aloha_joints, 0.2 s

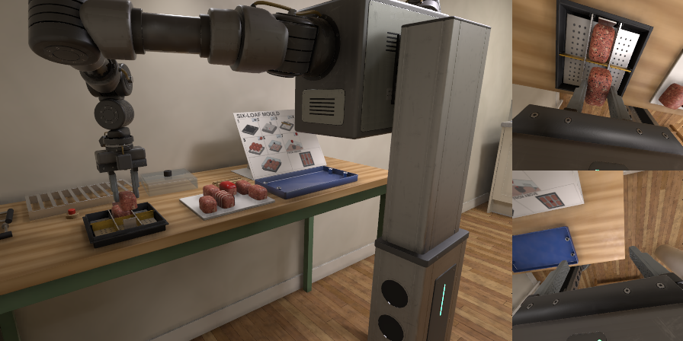R joints -29 127 23 115 -65 24 137, 427 -466 1163, 0 0 -100, 0 -100 0, 110. L joints 106 73 -124 109 -71 -1 -59, 402 512 980, 0 -1 -100, -6 -100 1, 37. Torso joints 836. Base. Camera -410 699 1237, 77 -58 -25, -60 -80 -2
[1.856, 1.272, -2.167, 1.901, -1.234, -0.021, -1.030, 0.34, -0.502, 2.225, 0.400, 2.004, -1.140, 0.425, 2.392, 1.00, 0.836, 0.000, 0.000, 0.000]

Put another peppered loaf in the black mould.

[1.846, 1.299, -2.172, 1.894, -1.229, -0.033, -1.063, 0.33, -0.504, 2.226, 0.399, 2.001, -1.139, 0.425, 2.390, 1.00, 0.836, 0.000, 0.000, 0.000]
